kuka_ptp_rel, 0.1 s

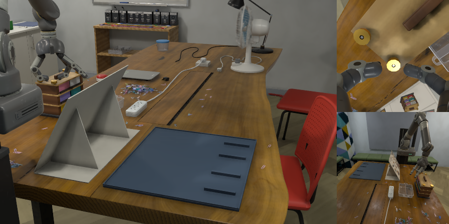R joints -28 30 -12 107 -5 51 46, 562 161 168, 0 0 -100, 66 -75 0, 34, tips 0 -30 158, 30 125 157, 0 28 160, -30 125 157. Torso joints 751. Base. Camera -765 -787 609, 89 30 -35, 32 -95 0

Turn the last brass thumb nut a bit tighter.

PTP_REL {A1 0.02, A2 0.38, A3 0.08, A4 0.02, A5 0.23, A6 -0.46, A7 0.12}
